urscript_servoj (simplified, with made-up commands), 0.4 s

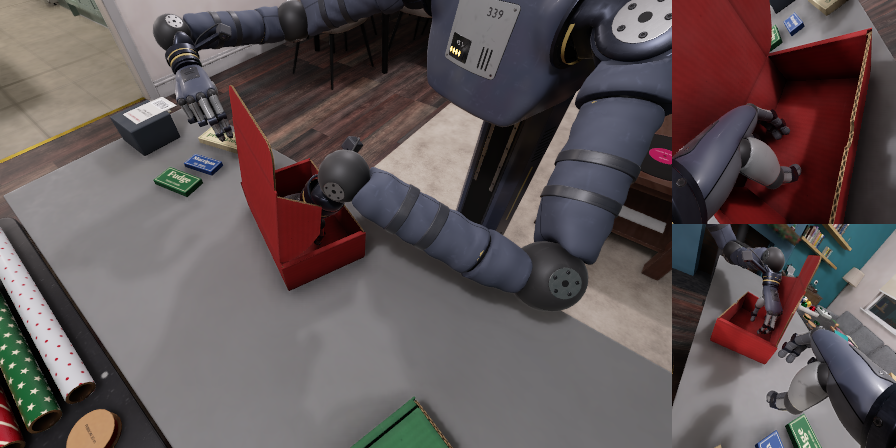R joints 57 49 -44 75 118 -83 -63, 568 -242 126, -7 35 -94, 15 93 33, 52, tips 15 13 124, 24 80 126, 7 80 125, -10 40 66, -21 39 60. L joints 43 25 -49 103 48 -76 7, 528 27 18, -5 -1 -100, -66 75 3, 47, tips 16 -16 124, 23 -79 125, 6 -79 124, -10 -40 67, -22 -39 60. Torso joints 592. Base. Camera 659 429 526, -30 -58 -75, -86 50 -5
right: servoj([0.9873, 0.8562, -0.7601, 1.3056, 2.0525, -1.4462, -1.1007])
right: rq_move(117)
right: set_thumb([0.015, 0.013, 0.124])
right: set_index([0.024, 0.080, 0.126])
right: set_middle([0.007, 0.080, 0.125])
right: set_ring([-0.010, 0.040, 0.066])
right: set_little([-0.021, 0.039, 0.060])
left: servoj([0.7473, 0.4306, -0.8531, 1.8063, 0.8370, -1.3182, 0.1194])
left: rq_move(129)
left: set_thumb([0.016, -0.016, 0.124])
left: set_index([0.023, -0.079, 0.125])
left: set_middle([0.006, -0.079, 0.124])
left: set_ring([-0.010, -0.040, 0.067])
left: set_little([-0.022, -0.039, 0.060])
set_torso([0.592])
set_base([0.000, 0.000, 0.0000])

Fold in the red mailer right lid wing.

right: servoj([1.0767, 0.7081, -0.8103, 1.1150, 2.0568, -1.4727, -1.1320])
right: set_index([0.024, 0.081, 0.126])
right: set_middle([0.006, 0.080, 0.125])
right: set_ring([-0.010, 0.040, 0.065])
right: set_little([-0.022, 0.039, 0.059])
left: servoj([0.7437, 0.4260, -0.8628, 1.7846, 0.8421, -1.3254, 0.1143])
left: rq_move(113)
left: set_thumb([0.015, -0.014, 0.124])
left: set_index([0.024, -0.081, 0.126])
left: set_middle([0.006, -0.081, 0.126])
left: set_little([-0.021, -0.039, 0.060])
set_base([0.000, 0.000, -0.0002])
